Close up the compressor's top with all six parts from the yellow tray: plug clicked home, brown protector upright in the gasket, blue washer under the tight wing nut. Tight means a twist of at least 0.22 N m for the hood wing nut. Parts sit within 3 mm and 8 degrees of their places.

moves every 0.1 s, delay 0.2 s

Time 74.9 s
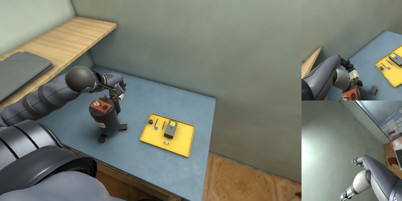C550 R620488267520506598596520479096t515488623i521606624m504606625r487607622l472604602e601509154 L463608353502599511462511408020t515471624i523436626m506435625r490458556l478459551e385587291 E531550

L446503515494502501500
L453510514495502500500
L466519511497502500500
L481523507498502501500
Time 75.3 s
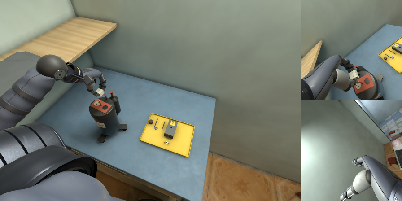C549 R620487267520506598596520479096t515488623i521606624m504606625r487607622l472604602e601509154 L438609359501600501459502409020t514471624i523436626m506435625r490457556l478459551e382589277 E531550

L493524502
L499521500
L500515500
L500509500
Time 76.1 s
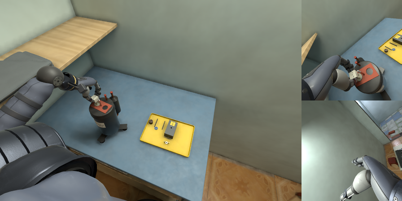C550 R620487267520506598596520479096t515488623i521606624m504606625r487607622l472604602e601509154 L433622361501600499457500410020t514471624i523436626m506435625r490457556l478459551e383592272 E531550

L500500500500498496500
L500505500
L501509499
L500510499500500499500
L500508500
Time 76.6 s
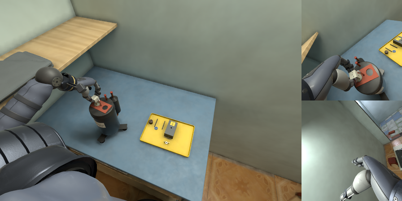C549 R620488267520506598596520479096t515488623i521606624m504606625r487607622l472604602e601509154 L433623361504600499459501409020t514471624i523436626m506435625r490457556l478459551e384594271 E531550

L500505500
L500503500
L500504500
L500505500
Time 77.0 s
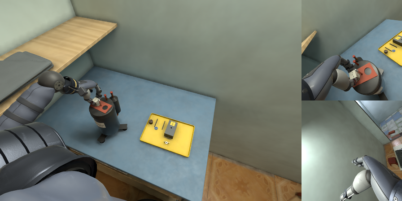C550 R620488267520506598596520479096t515488623i521606624m504606625r487607622l472604602e601509154 L433626361505600499459501409020t514471624i523436626m506435625r490457556l478459551e385595270 E531550

L500505500
L500506500
L500507500
L500509500
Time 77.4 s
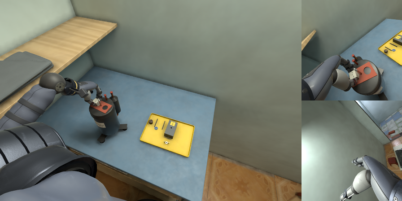C549 R620488267520506598596520479096t515488623i521606624m504606625r487607622l472604602e600509154 L433628361505600500459502409020t514471624i523436626m506436624r490457556l478459551e385595270 E531550

L500510500
L499512500
L499514500
L499515500
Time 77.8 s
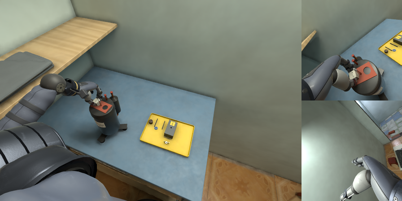C549 R620488267520506598596521479096t515488623i521606624m504606625r487607622l472604602e600509155 L433628361505600500459502409020t514471624i522437626m506436624r490457556l478459551e385596270 E531550

L499516501
hold
hold
L499511500
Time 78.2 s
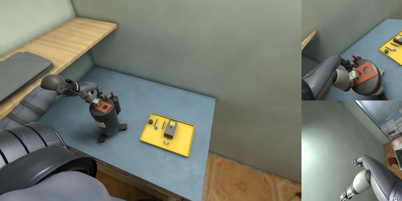C549 R620488267520506598596521479096t515488623i521606624m504606625r487607622l472604602e600509155 L433629362505600501459503409020t514472624i522437625m506437623r490457556l478459551e385596271 E531550

L499506500
L499503500
L499499500
L499498500499501500500
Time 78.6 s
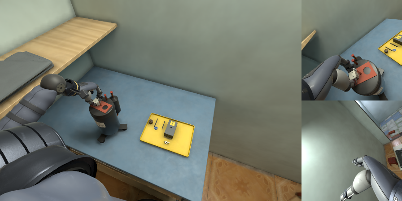C549 R620488267520506598596521479096t515488623i521606624m504606625r487607622l472604602e600509154 L433628361505600500459502409020t514472624i522437625m506437624r490457556l478459551e385595270 E531550

L499497500
hold
hold
L500500499
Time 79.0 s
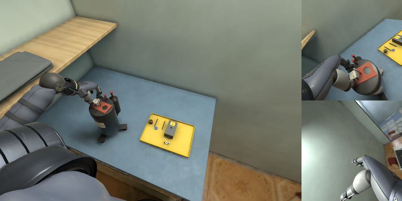C550 R620487267520506598596520479096t515488623i521606624m504606625r487607622l472604602e600509154 L433628360505600499458501409020t514472624i522437626m506436624r490457556l478459551e385595269 E531550

hold
hold
hold
L500500500500500500500
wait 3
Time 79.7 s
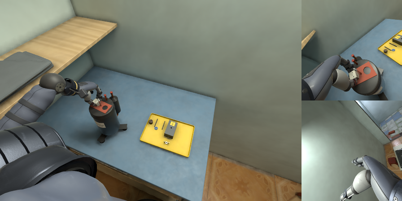C549 R620488267520506598596520479096t515488623i521606624m504606625r487607622l472604602e600509154 L433628361505600499458502409020t514471624i522437626m506436624r490457556l478459551e385595270 E531550

Lt503475492i499513496m500511496
Lt501492498i500504499m500503499
Lt500501500i500499500m500499500
Lt500502500i499498500m500498500
Lt500503500i499497500m500497500
Lt500504500i500495500m500496500r500500501
Lt500505500i501494500m500493501r500503503l501502503
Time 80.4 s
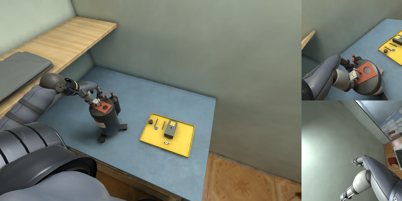C550 R620488267520506598596520479096t515488623i521606624m504606625r487607622l472604602e600509154 L433628361505600499458501409025t514474624i522435626m506434624r490457556l478459551e385595270 E531550

Lt500503500m500496501r500502506l500502505
Lr500501504l500501504
Lr500500506l500500502
Ll500500502
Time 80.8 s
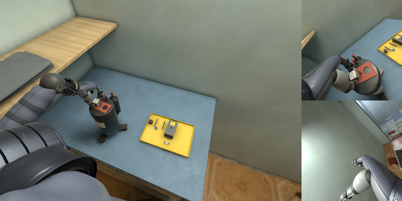C550 R620487267520506598596520479096t515488623i521606624m504606625r487607622l472604602e601509154 L433628361505600499458501409035t514478624i523428626m506428625r490459561l478461555e385595270 E531550

Lt501499500r500500504
hold
Ll501500502
Lr500500501
L500497500
